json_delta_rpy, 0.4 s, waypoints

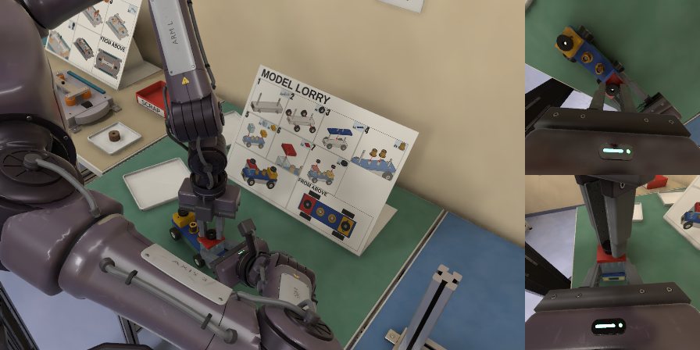R 350 -46 51, -21 87 -45, 97 23 0, 39. L 348 -33 95, 0 0 -100, 78 -63 0, 25. Base. Camera 124 -615 807, 37 65 -67, 88 -47 4

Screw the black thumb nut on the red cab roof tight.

{"right": {"position": {"x": 0.2, "y": 0.4, "z": 0.2}, "rotation": {"roll": -0.2, "pitch": 0.2, "yaw": 0.5}, "grip": 0.27}, "left": {"position": {"x": -0.7, "y": -0.8, "z": 0.5}, "rotation": {"roll": 0.0, "pitch": 0.1, "yaw": -50.8}, "grip": 0.14}, "base": {"forward": 0.3, "left": 0.3, "turn_left": 0.0}}
